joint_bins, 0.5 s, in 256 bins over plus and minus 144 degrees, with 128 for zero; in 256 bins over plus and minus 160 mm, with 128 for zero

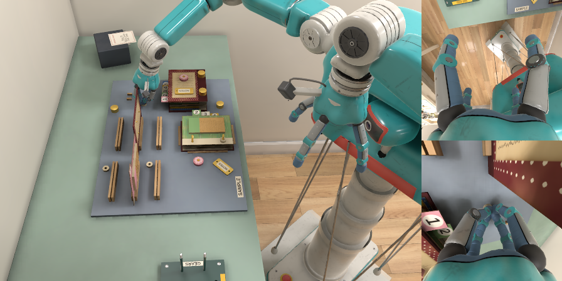R joints -1 93 -25 88 84 -51 84, 347 -672 30, 19 -15 -97, 11 -98 17, 0, tips 0 -5 124, 8 0 124, 0 6 124, -7 0 124. L joints 117 25 -64 83 -64 103 -1, 352 -35 397, 0 0 -100, 0 -100 0, 126, tips 0 73 123, 73 0 123, 0 -73 123, -73 0 123. Torso joints 444. Base. Camera 797 151 883, -45 -48 -75, -76 65 3

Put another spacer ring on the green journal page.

128 130 129 128 132 126 124 7 128 115 131 141 128 131 128 141 131 115 128 131 128 128 128 128 128 128 128 255 128 128 128 128 128 128 128 128 128 128 128 128 128 128 128 128
